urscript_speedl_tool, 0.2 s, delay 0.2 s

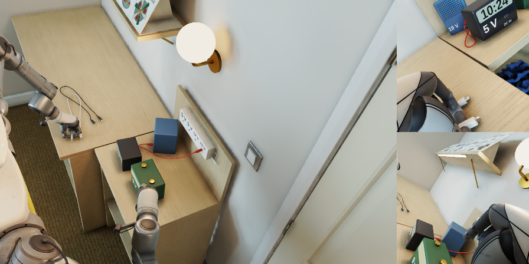R -52 1137 715, -7 87 49, 4 -49 87, 57, tips 11 2 135, 16 103 137, 6 47 80, -11 43 72. L -438 1392 1198, 3 99 -10, -95 0 -30, 0, tips 18 -42 122, 20 -60 123, 7 -48 68, -11 -46 61. Base. Camera 2153, 9 73 68, 99 -13 0

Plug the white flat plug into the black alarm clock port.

speedl(in_tool([0.000, 0.000, 0.000, 0.00, 0.00, 0.00]), a=5) # right
rq_move(75) # right
set_thumb([0.000, 0.000, 0.000]) # right
set_index([0.000, 0.000, 0.000]) # right
set_middle([0.000, 0.000, 0.000]) # right
set_ring([0.000, 0.000, 0.000]) # right
speedl(in_tool([0.000, 0.000, 0.000, 0.00, 0.00, 0.00]), a=5) # left
rq_move(255) # left
set_thumb([0.000, 0.000, -0.005]) # left
set_index([0.000, 0.000, 0.000]) # left
set_middle([0.000, 0.000, 0.000]) # left
set_ring([0.000, 0.000, 0.000]) # left
set_base([0.000, 0.000, 0.00])
